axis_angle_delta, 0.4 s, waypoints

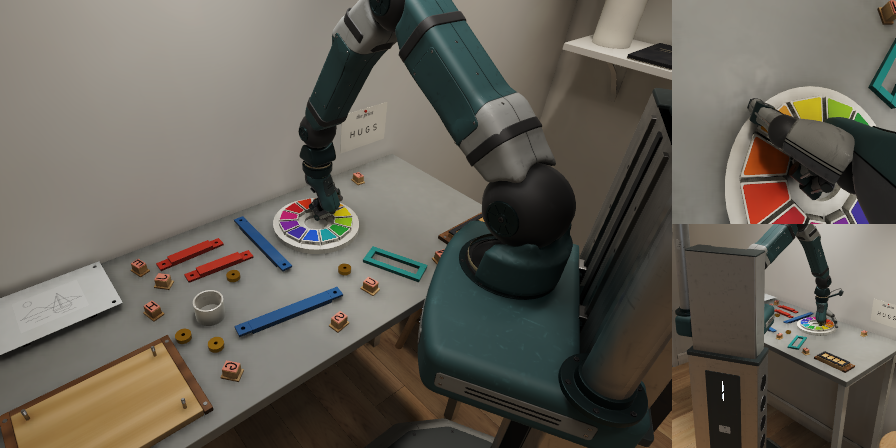R 505 -263 10, 60 -10 -80, -79 13 -60, 0, tips 88 70 80, 22 42 61, 5 41 64. Base. Camera 105 580 672, 29 -75 -60, -92 -38 3

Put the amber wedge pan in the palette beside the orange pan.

position: 0.0 0.0 0.8; rotation: -0.24 -0.67 0.71 0.1; thumb: -0.1 -1.2 0.9; index: -0.1 -0.1 1.9; middle: 0.0 0.1 1.7
base: 0.0 0.0 0.0
